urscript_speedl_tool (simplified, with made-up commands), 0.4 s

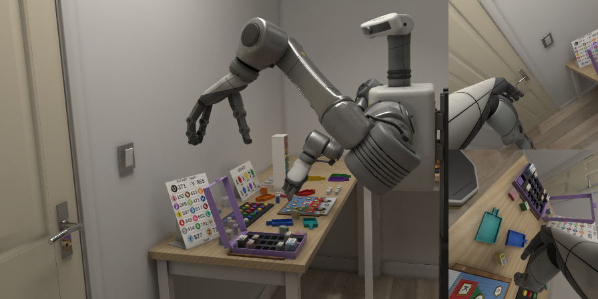R 242 511 1964, -19 82 54, -63 32 -71, 17, tips 15 27 134, 16 74 135, 7 47 80, -11 43 71. L -13 154 1127, 0 100 0, 93 0 -38, 104, tips 9 10 133, 25 -112 135, 7 -113 135, -11 -113 131. Base. Camera 609, -1 16 99, 100 6 0

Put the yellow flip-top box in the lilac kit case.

right: speedl(in_tool([0.004, -0.017, 0.014, -0.27, 0.21, -0.99]), a=5)
right: rq_move(213)
right: set_thumb([0.000, 0.000, 0.000])
right: set_index([0.000, 0.000, 0.000])
right: set_middle([0.000, 0.000, 0.000])
right: set_ring([0.000, 0.000, 0.000])
left: speedl(in_tool([0.000, -0.001, 0.000, 0.00, 0.00, 0.00]), a=5)
left: rq_move(0)
left: set_thumb([0.000, 0.000, 0.000])
left: set_index([0.000, 0.000, 0.000])
left: set_middle([0.000, 0.000, 0.000])
left: set_ring([0.000, 0.000, 0.000])
set_base([0.000, 0.000, 0.000])
